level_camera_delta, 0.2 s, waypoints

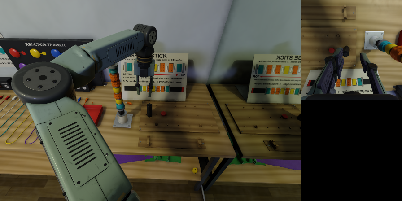R -30 413 531, -3 100 -5, -100 -3 4, 40. Base. Head 11 42. Camera 623, 0 67 75, 100 0 0

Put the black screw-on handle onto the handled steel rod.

R506516508502473500500 B500500500 E500500
